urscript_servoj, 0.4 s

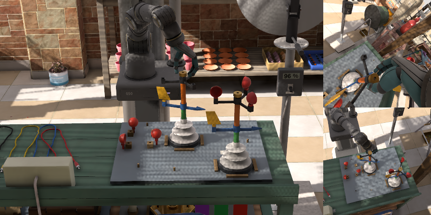R joints -1 44 37 41 -3 91 -66, 527 194 1153, 1 -22 -97, -3 97 -22, 32, tips 12 17 105, 18 62 105, 4 62 106. Torso joints 586. Base. Camera 2282 200 1891, -89 -4 -45, -3 100 -3
servoj([-0.0099, 0.7760, 0.6471, 0.7098, -0.0548, 1.5833, -1.1467])
rq_move(153)
set_thumb([0.012, 0.017, 0.105])
set_index([0.018, 0.062, 0.105])
set_middle([0.004, 0.062, 0.106])
set_torso([0.586])
set_base([0.000, 0.000, 0.0000])

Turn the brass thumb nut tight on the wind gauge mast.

servoj([-0.0139, 0.7791, 0.6445, 0.7016, -0.0571, 1.5867, -1.1429])
rq_move(175)
set_thumb([0.012, 0.022, 0.105])
set_index([0.018, 0.058, 0.105])
set_middle([0.004, 0.057, 0.106])
set_base([0.000, 0.000, 0.0007])
